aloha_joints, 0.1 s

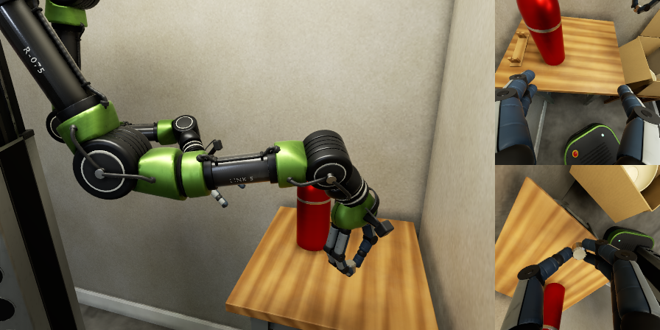R joints 13 16 79 21 -61 145, 617 -314 940, 1 0 -100, -96 -28 -1, 13, tips 0 -15 144, 12 15 146, -12 15 146. L joints -12 -19 109 58 -70 40, 438 17 969, 66 -39 -64, -51 -86 -1, 124, tips 0 71 145, 12 -70 147, -12 -70 147. Torso joints 773. Base. Camera 341 -805 1333, 16 93 -33, 98 -18 -4
[-0.208, -0.325, 1.897, 1.017, -1.218, 0.706, 0.98, 0.000, 0.071, 0.145, 0.012, -0.070, 0.147, -0.012, -0.070, 0.147, 0.230, 0.288, 1.373, 0.375, -1.060, 2.539, 0.10, 0.000, -0.015, 0.144, 0.012, 0.015, 0.146, -0.012, 0.015, 0.146, 0.773, 0.000, 0.000, 0.000]

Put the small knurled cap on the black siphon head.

[-0.216, -0.331, 1.905, 1.014, -1.212, 0.710, 0.99, 0.000, 0.071, 0.145, 0.012, -0.070, 0.147, -0.012, -0.070, 0.147, 0.234, 0.282, 1.385, 0.377, -1.066, 2.537, 0.00, 0.000, -0.008, 0.142, 0.012, 0.009, 0.144, -0.012, 0.009, 0.144, 0.773, 0.002, 0.001, 0.002]
